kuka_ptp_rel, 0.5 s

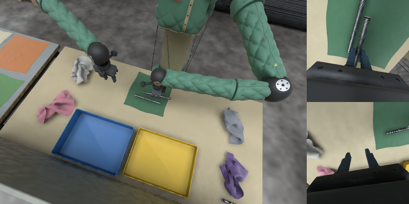R joints 90 60 -101 123 83 -81 64, 637 -270 145, 0 0 -100, 1 100 0, 44. L joints 77 33 -97 118 74 -84 1, 605 12 58, -1 1 -100, -100 -8 1, 16. Torso joints 718. Base. Camera 988 83 847, -39 -9 -92, -31 95 4

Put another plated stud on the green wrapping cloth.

R: PTP_REL {A1 0.00, A2 -0.10, A3 -0.01, A4 0.04, A5 -0.05, A6 -0.04, A7 0.15}
L: PTP_REL {A1 -1.30, A2 -5.17, A3 -1.12, A4 -2.81, A5 -1.77, A6 0.96, A7 -1.77}
L: GRIP(0.0)
